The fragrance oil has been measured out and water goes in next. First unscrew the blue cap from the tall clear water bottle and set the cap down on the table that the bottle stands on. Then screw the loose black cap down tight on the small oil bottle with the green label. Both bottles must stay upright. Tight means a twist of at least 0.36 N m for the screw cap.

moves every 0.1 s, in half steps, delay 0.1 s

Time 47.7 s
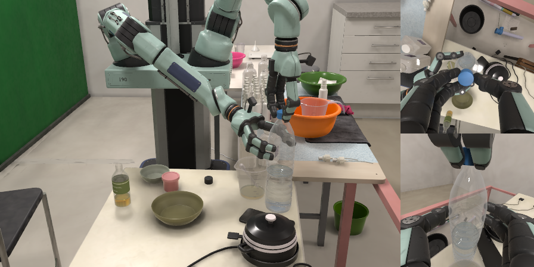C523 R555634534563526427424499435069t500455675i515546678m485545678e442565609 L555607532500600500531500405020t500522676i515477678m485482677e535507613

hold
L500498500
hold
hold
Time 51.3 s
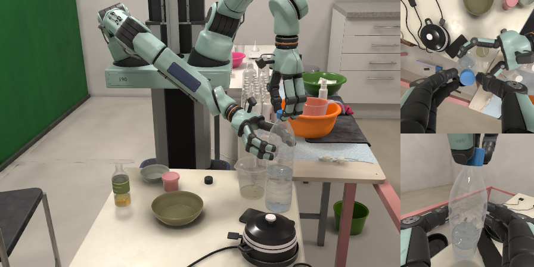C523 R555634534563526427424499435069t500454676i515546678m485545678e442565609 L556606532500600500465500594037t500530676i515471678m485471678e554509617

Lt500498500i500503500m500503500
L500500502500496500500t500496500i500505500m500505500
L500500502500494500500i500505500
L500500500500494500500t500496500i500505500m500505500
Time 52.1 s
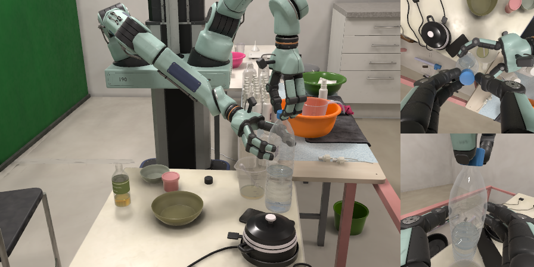C523 R555634534563526427424499435069t500454676i515546678m485545678e442565609 L556606533500600500457500590027t500528676i515478678m485479678e553509617

L500500500500440500500t500495499i500505499m500504499
L498500500500422500500t500482494i500515495m500512495
L498498500500412500500t500470487i500524490m500521490
L498498500500412500500t500467485i500525489m500524489e490496499
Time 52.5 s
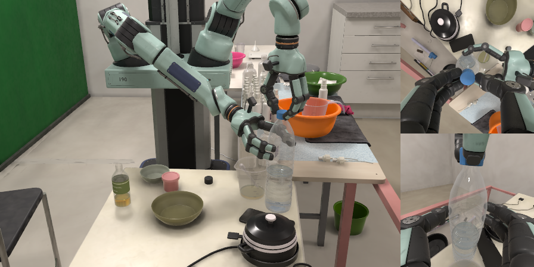C523 R555634534563526427424499435069t500454676i515546678m485545678e442565609 L556606532500600500425500566024t500527676i515480678m485482678e551508617

L500496500500410500500i500526489m500524489
L500496500498410500500m500524489
L498496500498408500500
L500496500500408500500
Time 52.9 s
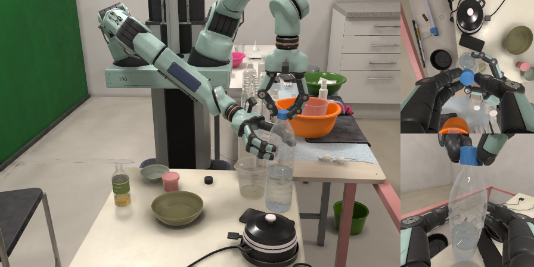C523 R555634534563526427424500435069t500454676i515546678m485545678e442565609 L556606532500600500400500506021t500525675i515481678m485483677e548507616

L500496500500408500500
L500496500500408500500
L500496500500408500500
L500496498500408500500
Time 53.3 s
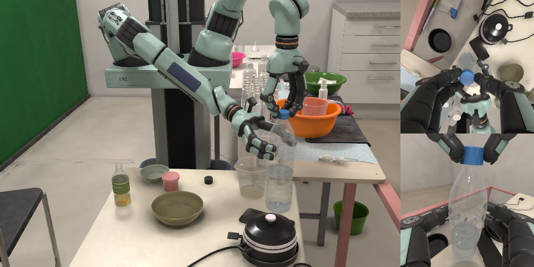C523 R555634534563526427424500435069t500454676i515546678m485545678e442565609 L556606532500600500419500442021t500525675i515481678m485483677e544506615

L502496500500406500500
L502496500500406500500
L500496500500406498500e482500497
L500496500500406498500
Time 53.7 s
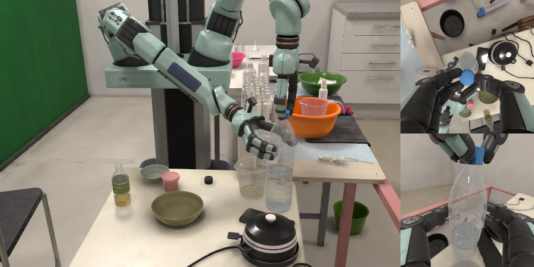C523 R555634534563526427424500435069t500454676i515546678m485545678e442565609 L556606532499600500474500403021t500525675i515481678m485483677e539506614

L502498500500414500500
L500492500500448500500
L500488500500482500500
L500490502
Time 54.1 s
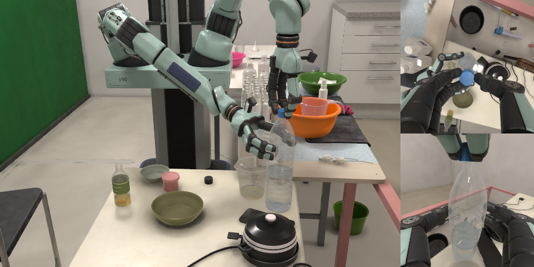C523 R555634534563526427424500435069t500454676i515546678m485545678e442565609 L556605532500600500530500405021t500525675i515481678m485483677e535506614

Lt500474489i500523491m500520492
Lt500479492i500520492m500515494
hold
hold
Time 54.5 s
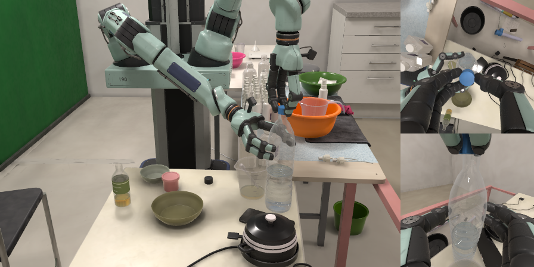C523 R555634534563526427424500435069t500454676i515546678m485544678e442565609 L556603532500600500531500405020t500525675i515480678m485483677e535506614

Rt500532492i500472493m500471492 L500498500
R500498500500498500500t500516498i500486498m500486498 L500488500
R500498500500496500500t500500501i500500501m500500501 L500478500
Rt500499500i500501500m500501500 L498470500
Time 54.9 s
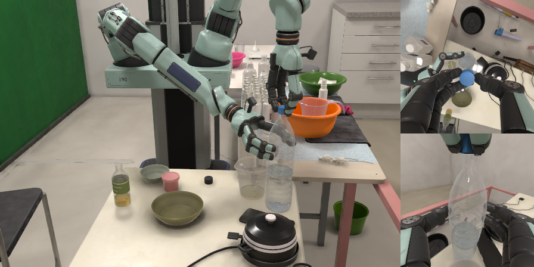C523 R555634534563526427424500434069t500454676i515546678m485545678e442565609 L556603532500600500531500405021t500525676i515480678m485483677e535505614

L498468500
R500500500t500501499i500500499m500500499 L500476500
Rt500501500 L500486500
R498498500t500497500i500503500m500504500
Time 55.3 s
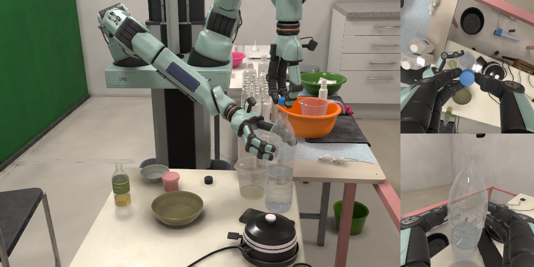C523 R555634534564526428425500434076t500450676i515549678m485548678e442565609 L556597532500600500531500405021t500525676i515480678m485483677e535504616

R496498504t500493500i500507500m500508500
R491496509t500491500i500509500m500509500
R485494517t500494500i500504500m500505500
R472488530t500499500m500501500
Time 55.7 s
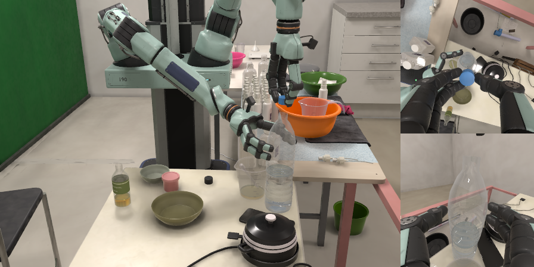C523 R554634535564526428425500434089t500444676i515555678m485555678e440564608 L556596532500600500531500405021t500525676i515480678m485483677e535504616

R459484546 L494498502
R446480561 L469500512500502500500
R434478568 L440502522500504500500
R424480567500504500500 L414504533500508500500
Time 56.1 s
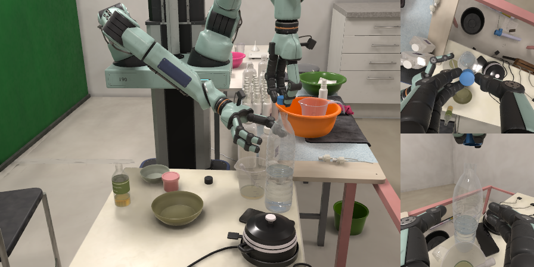C523 R546631544564526428425500434091t500443676i515556678m485556678e432559606 L554596533500600500531500405021t500525676i515480678m485483677e534502616

R416486561500508500500 L402506536500508500500e440462528
R411496550500512500500 L397516538500508500500e418470523
R405504540500514500500 L397524538500510500500e409480518
R402512530500516500500 L402538536500510500500e405492514
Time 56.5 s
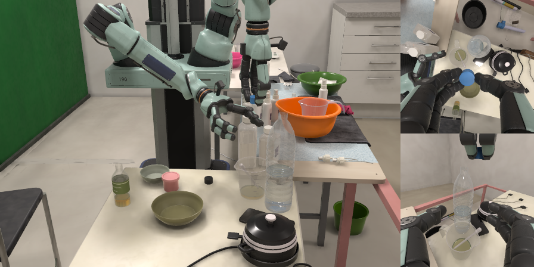C523 R528628557560526425422500437091t500443676i515556678m485556678e417554605 L534598541500600500525500403021t500525676i515480678m485483677e522495622

R400516524500518500500 L410552532502508500500e403506506
R399520518500518500500 L420568529502508500500e404520498
R397520516500518500500 L432582524500510500500e412532490
R397522518500518500500 L449594519500510500500t500477490i500522491m500516494e433542482
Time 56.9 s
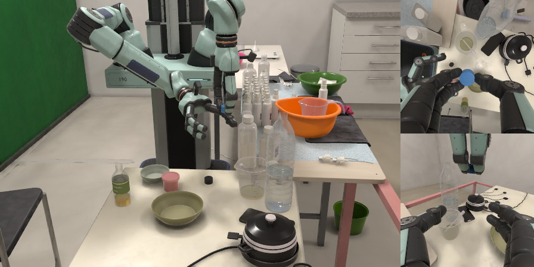C523 R507630563551527418415500447091t500443676i515556678m485556678e404557604 L515609548500600500519500402021t500525676i515480678m485483677e501496624

R399522518500518500500 L463602514500508500500e447550475
R399522518500518500500 L479608509500508500500t500473489i500524490m500518493e466554468
R399520518500518500500 L488610505500508500500t500470486i500527488m500521491
R399520518498518500500 L494610504498506502500t500469485i500528487m500522490
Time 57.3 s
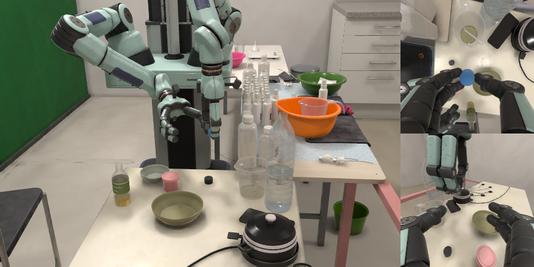C523 R486635567541527413409500458091t500443676i515556678m485556678e389563605 L506630551500600501512501401021t500525675i515480678m485483677e489506619

R399520518498516500500e433534518 L498610500498504502500e505528480
R399522518498516500500e432532522 L502612500m500522491e507566456
R399520518498518500500e432534526 L502610500e503574458
R399522518500518500500 L500604500e504572464
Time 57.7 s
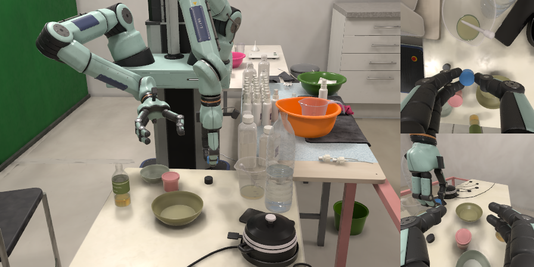C523 R464639571531527409405500468091t500443676i515556678m485556678e374569610 L506654552500600500509500400020t500524675i515480678m485483677e489520610

R401520518498518500500 L500590500e510562471
R403526510498518500500 L500574500e510552477
R408536500498516500500 L500558500e507540482
R425550479498510500500 L500538498e507526488
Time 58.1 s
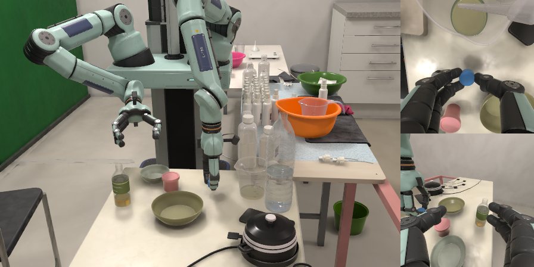C523 R442644575519526405402500481091t500443676i515556678m485556678e360575616 L506674552500600501509501400020t500524675i515480678m485483677e490534603

R446564461 L500522500
R473564450 Lt500474489i500525489m500519492
R493556451 L500502500t500479492i500521491m500515494
R503542460
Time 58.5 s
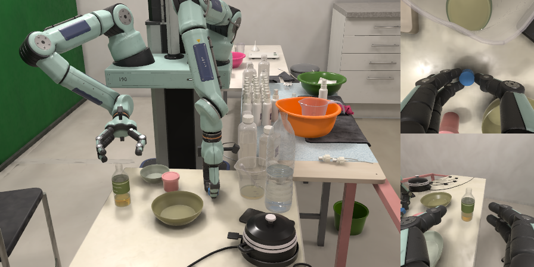C523 R430655568515525404401500485091t500443676i515556678m485556678e357577619 L506680551500600500509500400020t500524675i515480678m485483677e491538601

R506530470
R503516484
hold
R500500500
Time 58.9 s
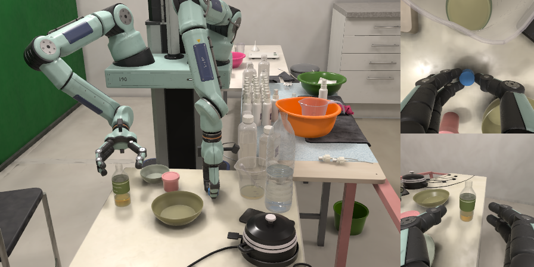C523 R431663561515525404401500485091t500443676i515556678m485556678e361580617 L506680551500600500509500400021t500525676i515480678m485483677e491538601

hold
hold
hold
R503504482t500504501i500497500m500497500 L500500500500498500500t500489496i500511496m500507497
R504510462t500506501i500495500m500495500 L500500500500496500500t500500499i500501500m500501500
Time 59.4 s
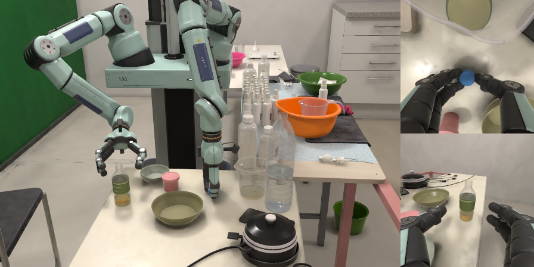C523 R431663561515526404401500485091t500443676i515556678m485556678e361580617 L506680551500600500509500400021t500525676i515480678m485483677e491538601

R507512448t500505500m500495500e529488484 Lt500501500i500499500m500499500
R509514446t500504500i500495500m500495500e533488482
R509512448t500504500i500495500m500495500 Lt500499500i500499500m500499500
R507512456t500505500i500495500m500495500 L500498500t500500499i500499500m500499500
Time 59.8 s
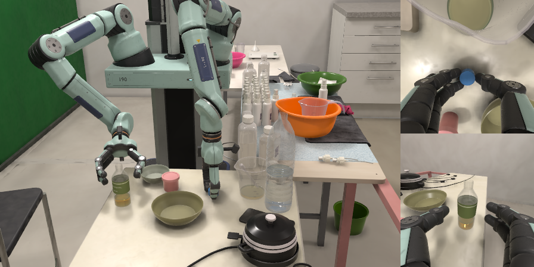C523 R432666550515525404401500485079t500449677i515551678m485550678e366579614 L506680551500600500511500401025t500528676i515478678m485482678e490538601

R506508464t500505500i500495500m500495500 L500494500t500504500i500495500m500494500
R504506472t500505500i500495500m500495500 L500486502t500510500i500488499m500485500
R503504484t500505500i500495500m500495500 L500466506t500513501i500486499m500483500
Rt500505500i500495500m500495500 L499450510500502500500t500513501i500487500m500484500
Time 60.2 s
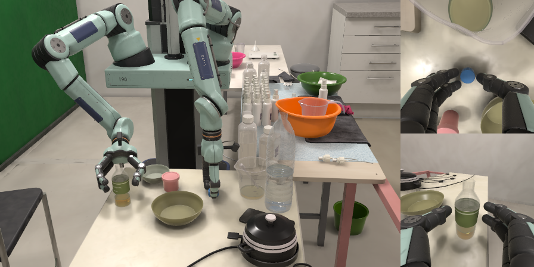C523 R433667543515525404401500485067t500455677i515545678m485545678e370578612 L506678552500600500511500401040t500534676i515471678m485473678e490537602

Rt500505500i500495500m500495500 L497454518500514500500t500507500m500491500
Rt500505500i500495500m500495500 L494470528500528500500t500502500
Rt500505500i500495500m500495500 L494484534500534500500t500499500
Rt500505500i500495500m500495500 L496490538500534498500t500498500
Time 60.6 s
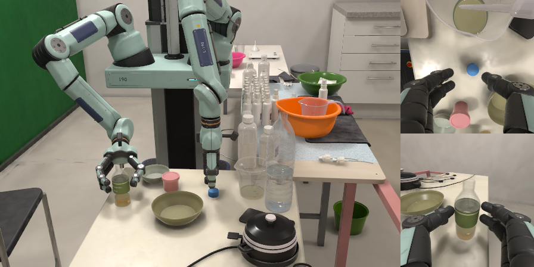C523 R433668543515526404401500485056t500461677i515539678m485539678e370578612 L505669556500600499497499400059t500543676i515461678m485461678e491528605

Rt500505500i500495500m500495500 L493496540502534500500
Rt500506500i500494500m500495500 L493500540502534500500
Rt500500499i500494500m500499500 L493502540500534500500
Rt500507498i500495499m500495499 L494500538500534500500
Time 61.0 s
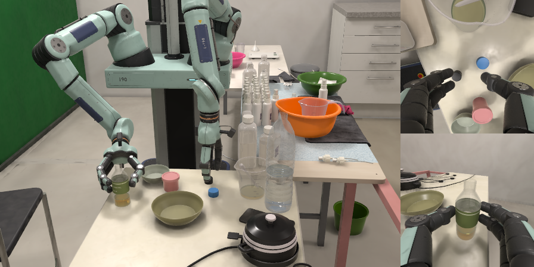C523 R433667543515526404401500485048t500465677i515534679m485535679e370578612 L504669565500600500472500404058t500541676i515461678m485461678e494522607

Rt500520494i500486496m500485496 L494500538500532500500
Rt500533488i500478493m500476493 L496500534502528500500
Rt500536485i500474491m500473491 L497500522502518500500
Ri500473491m500472491
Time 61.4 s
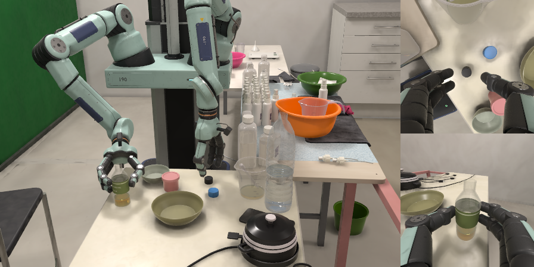C523 R433668543515526404401500485044t500467676i515532678m485534678e370578612 L503669572500600500452500412058t500541676i515461678m485461678e497518608

Rt500535486 L500500500500500500500
hold
L500502500t500499500i500502500m500501500
L500516500t500496500i500505500m500504500
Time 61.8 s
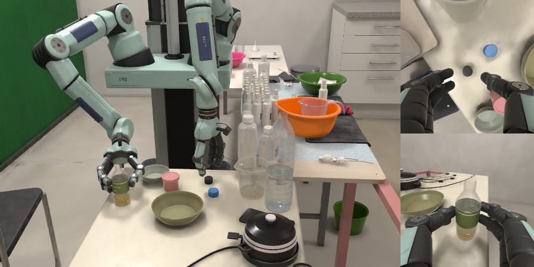C523 R433668543515526404401500485044t500467676i515532678m485534678e370578612 L503669572500600500451500413058t500541676i515461678m485461678e497518608

L500530498
L500536496t500495500i500505500m500504500
L500534496t500495500i500505500m500504500
L500530500i500505500m500504500
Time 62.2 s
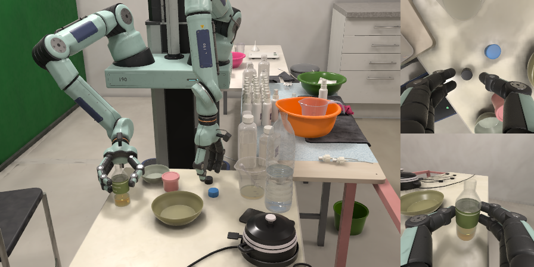C523 R433668543515526404401500485044t500467676i515532678m485534678e370578612 L503675571500600500451500413049t500537676i515466678m485465678e497522606

L500524500t500495500i500505500m500504500
L500514500t500496500i500505500m500504500
Lt500496500i500505500m500504500
Lt500496500i500505500m500504500
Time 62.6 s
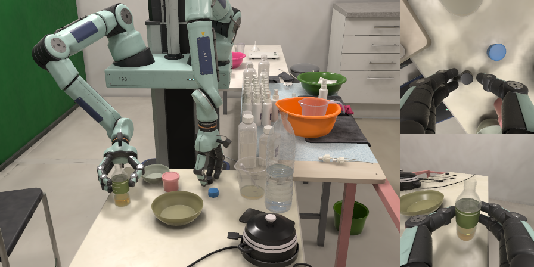C523 R433668543515526404401500485044t500467676i515532678m485534678e370578612 L503679572500600500451500413038t500531676i515472678m485470678e497527603

Lt500496500i500505500m500504500
Lt500496500i500505500m500504500
Lt500496500i500505500m500504500
Lt500496500i500505500m500504500
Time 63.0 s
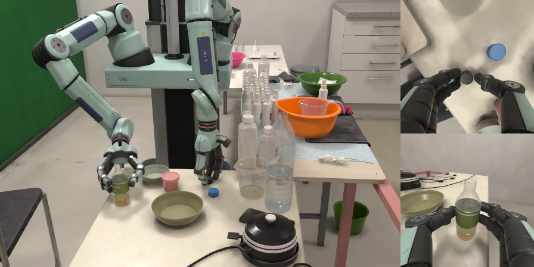C523 R433668543515526404401500485044t500467676i515532678m485534678e370578612 L503679572500600500451500413028t500526676i515478678m485474678e498527603

Lt500496500i500505500m500504500
Lt500496500i500505500m500504500
Lt500501500i500500499m500504500
Li500500499m500504500
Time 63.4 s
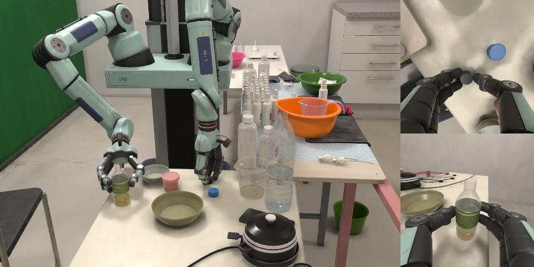C523 R433668543515526404401500485044t500467676i515532678m485534678e370578612 L503679572500600500451500413021t500523677i515481679m485479678e498527603

Lt500498499i500502499m500499500
Lt500485495i500512496m500507497
Lt500475490i500519493m500514494
Lt500476490i500520493m500517494
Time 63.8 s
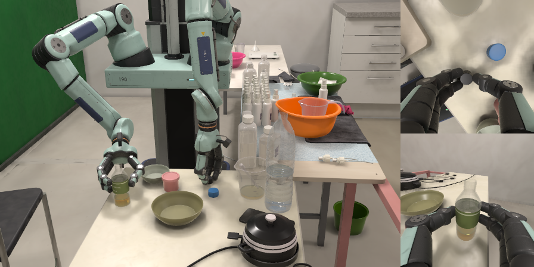C523 R433668543515526404401500485044t500467676i515532678m485534678e370578612 L503679572500600500451500413018t500522676i515483678m485480677e498527603

hold
Li500519492
Li500519492m500517494
hold
hold
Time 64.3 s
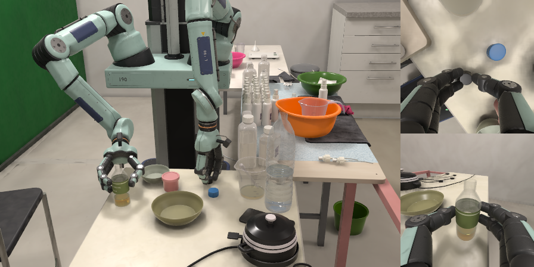C523 R433668543515526404401500485044t500467676i515532678m485534678e370578612 L503679572500600500451500413016t500521676i515483678m485480677e498527603

L500470500
L500436500
L500406498t500477489i500520491m500518492e495426540
L496396500500496500500t500475488i500522490m500520492e491422550
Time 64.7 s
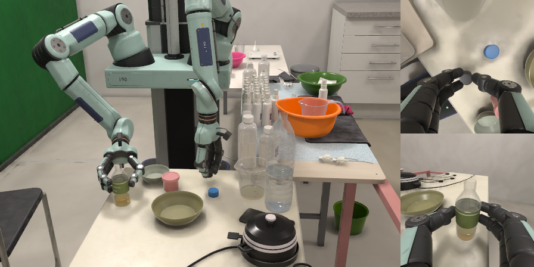C523 R433667543515526404401500485044t500467676i515532678m485534678e370578612 L503670572500600500451500413016t500521676i515483678m485480677e497521606

L484392493502492500500t500472487i500524489m500522491e476426557
L469398488502488498500t500469485i500526488m500524490e462440556
L445412478502488498500e449460551
L426430471500488500500
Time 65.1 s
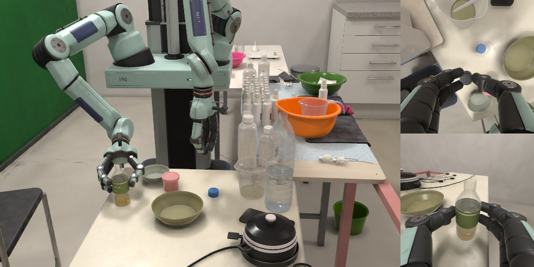C523 R433667543515526404401500485044t500467676i515532678m485534678e370578612 L498648570500600500457499410016t500520676i515484678m485480677e494506617

L408454466500486500500t500470485
L400476464502486498500
L396492461502488498500
L394498459500488500500
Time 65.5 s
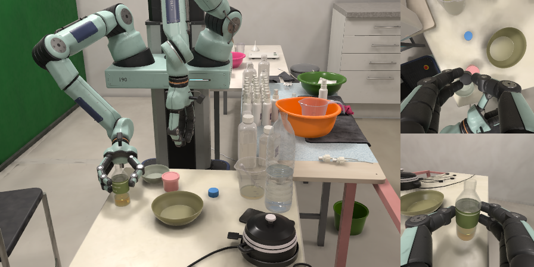C523 R433668543515526404401500485044t500467676i515532678m485534678e370578612 L479640563500600500466500406016t500520676i515484678m485480677e480505625

L394500461500486502500
L394500461500486502500
L396500461498486500500
L396500461498488500500
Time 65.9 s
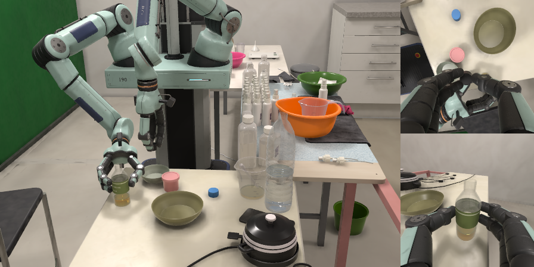C523 R433668543515526404401500485044t500467676i515532678m485534678e370578612 L456639555500600501475501403016t500520676i515484678m485480677e466516625

L396500461498488502500
L400500462500488502500e460574493
L410500464500492502500e466576492
L420502471498496502500e479568485
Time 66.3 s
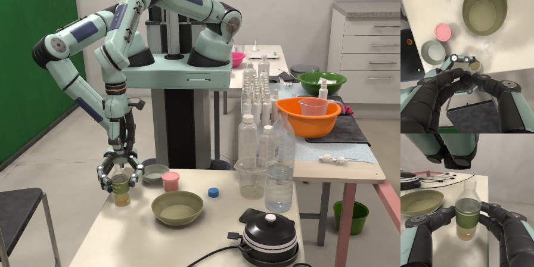C523 R433667543515526404401500485044t500467676i515532678m485534678e370578612 L434639547501600501484501401016t500520676i515484678m485480677e456530625

L437502476498498502500
L457500481
L477500489i500527487m500525489
hold
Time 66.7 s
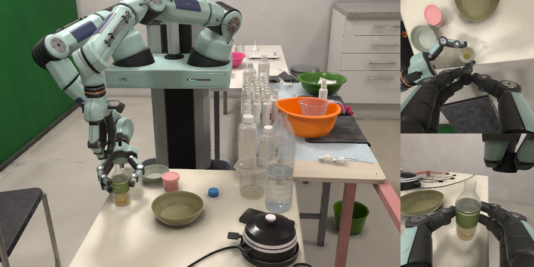C523 R433668543515526404401500485044t500467676i515532678m485534678e370578612 L422639543501600500485500401015t500520676i515484678m485480677e454543622

L500500500
hold
L502498500
L520500497
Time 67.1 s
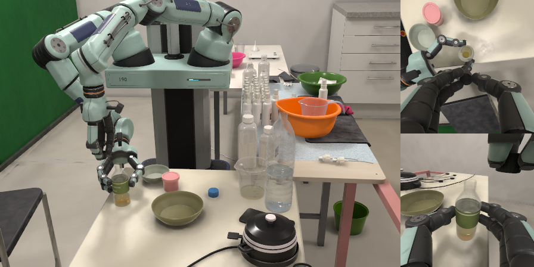C523 R433668543515526404401500485044t500467676i515532678m485534678e370578612 L422640543500600500485500401015t500520676i515484678m485480677e454544621

L538502494
L551504493
L549504491
L538508494
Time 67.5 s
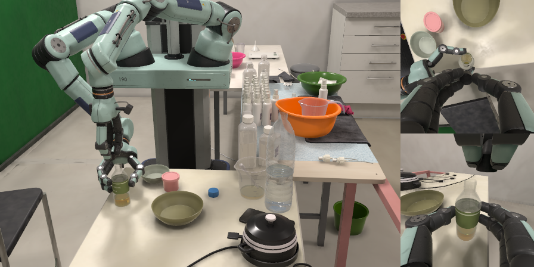C523 R433668543515526404401500485044t500467676i515532678m485534678e370578612 L430640541500600500485500401015t500520676i515484678m485480677e455541621

L524514496
L510516499
L504516500
L500516500
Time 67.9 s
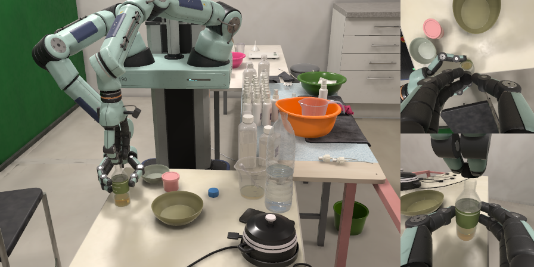C523 R433668543515526404401500485044t500467676i515532678m485534678e370578612 L434643540500600500485500401015t500520676i515484678m485480677e457540620

L500516500
L500516500
L500514500
L500510500
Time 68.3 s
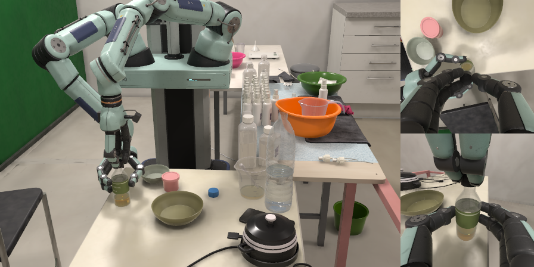C523 R433668543515526404401500485044t500467676i515532678m485534678e370578612 L434646540500600500485500401015t500520676i515484678m485480677e457542619

hold
hold
L500500500500522500500
L500500500500548500500
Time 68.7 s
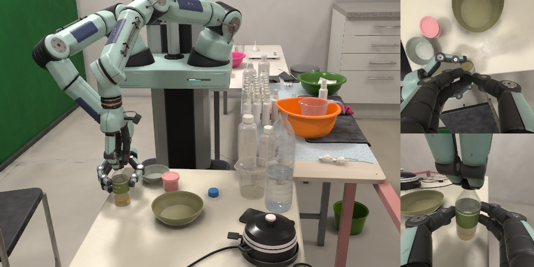C523 R433668543515526404401500485044t500467676i515532678m485534678e370578612 L434647540500600500483500401015t500520676i515484677m485481677e457543619

L498502498500572500500
L498502498498590500500
L498502500498598500500
L498500502500600500500
